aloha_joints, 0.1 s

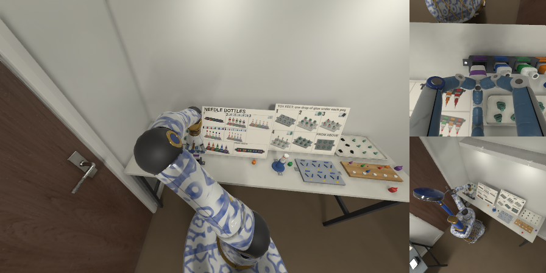R joints -60 43 -67 108 45 62 -69, 481 89 895, -1 0 -100, 72 69 -1, 9, tips 0 -12 132, 12 6 131, -10 6 132. Torso joints 484. Base. Camera 18 135 1509, 67 -14 -73, -20 -98 0
[-1.056, 0.746, -1.162, 1.890, 0.784, 1.074, -1.199, 0.07, 0.000, -0.012, 0.132, 0.012, 0.006, 0.131, -0.010, 0.006, 0.132, 0.484, 0.000, 0.000, 0.000]

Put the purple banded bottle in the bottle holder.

[-1.055, 0.749, -1.152, 1.889, 0.798, 1.061, -1.194, 0.00, 0.000, -0.004, 0.126, 0.000, -0.001, 0.123, 0.001, -0.001, 0.123, 0.484, 0.000, 0.000, 0.000]
